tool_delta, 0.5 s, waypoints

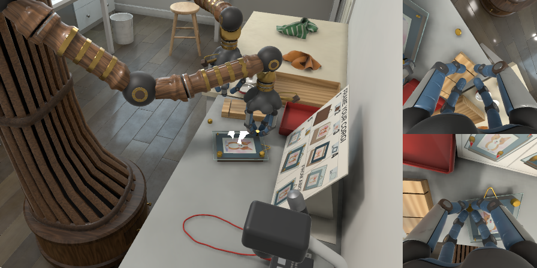R 222 775 981, 0 100 0, -79 0 -62, 17, tips 0 -18 180, 18 1 179, -1 19 180, -19 0 179. L 109 716 1162, 0 100 1, -98 -1 18, 34, tips 0 27 179, 26 0 179, 0 -27 179, -26 0 179. Base. Camera 822, 1 63 77, 100 -2 0

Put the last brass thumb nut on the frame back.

R501503470502499420512t500494499i506500500m500506500r494500499 L568515522501500585499t500500500i499500500m500501500r500500500 B500500500
